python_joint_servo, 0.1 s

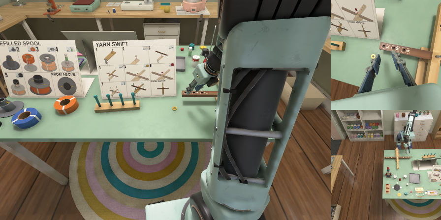R joints -10 15 -34 118 45 35 108, 530 -99 132, 44 13 -89, 29 -96 1, 40. Torso joints 262. Base. Camera -2 122 597, 67 -11 -74, -16 -99 0
arm.servo_j([-0.180, 0.256, -0.587, 2.056, 0.777, 0.617, 1.891])
arm.gripper.move(0.040)
torso.move(0.262)
base.move(0.000, 0.000, 0.000)

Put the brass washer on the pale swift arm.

arm.servo_j([-0.188, 0.283, -0.497, 2.082, 0.863, 0.585, 1.767])
